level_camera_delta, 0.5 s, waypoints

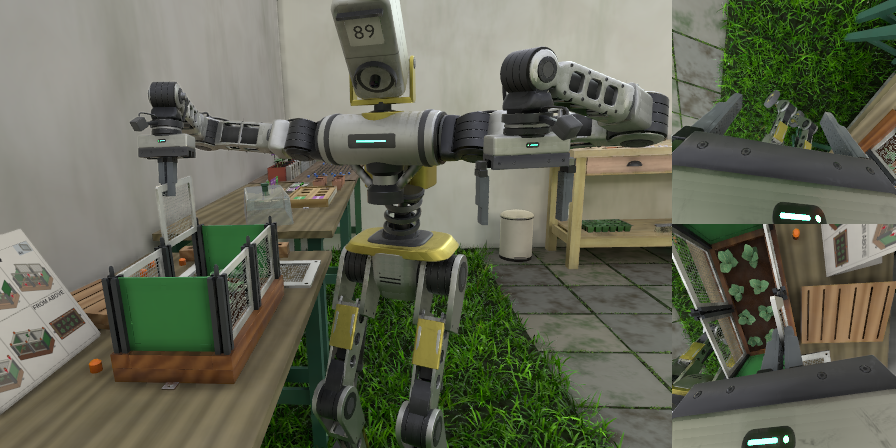R -378 152 1020, -3 98 -22, -99 0 11, 4. L 277 166 698, 0 100 0, -100 0 -2, 110. Base. Camera 457, -1 23 97, 100 5 0

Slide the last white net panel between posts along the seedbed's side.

R500573500500500500496 L500500500 B500500500
